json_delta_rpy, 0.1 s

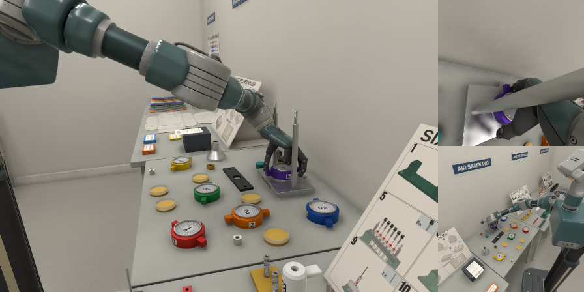R 609 -304 43, -12 -7 -99, 48 -88 0, 89, tips 14 -5 124, 23 99 125, 6 99 125, -10 40 64, -21 39 58. Base. Camera -11 -833 388, 56 77 -31, 80 -60 -5

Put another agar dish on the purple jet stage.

{"arm": {"position": {"x": 0.0, "y": 0.0, "z": 9.0}}}
